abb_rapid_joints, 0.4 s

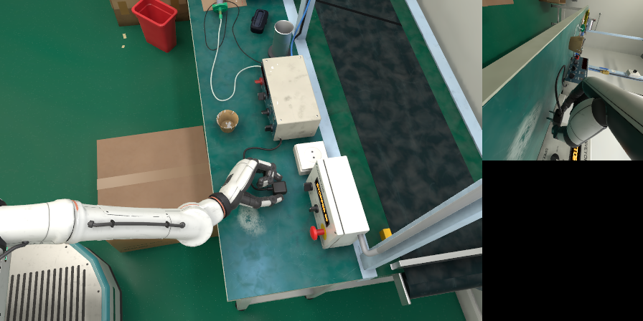R joints -5 49 82 -47 -37 -20, 920 170 790, 88 -10 -46, 13 99 4, 20, tips 22 37 176, 22 96 178, 9 61 106, -14 57 94, -30 56 85. Torso joints 374. Camera 729 -187 1743, 10 43 -90, 99 -16 4
MoveAbsJ [-5.4,48.9,82.4,-46.9,-37.3,-19.6], vmax, fine, tool0;
g_MoveTo 20.0;
Set_thumb [21.7,37.3,176.3];
Set_index [21.6,95.8,178.1];
Set_middle [8.8,61.4,105.6];
Set_ring [-14.0,57.2,94.1];
Set_little [-30.3,55.7,84.8];
Set_torso [373.7];

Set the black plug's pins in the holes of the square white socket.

g_MoveTo 16.1;
Set_thumb [21.3,40.5,175.9];
Set_index [21.6,90.6,177.4];
Set_middle [8.8,61.5,104.8];
Set_ring [-14.0,57.2,93.6];
Set_little [-30.2,55.8,83.8];
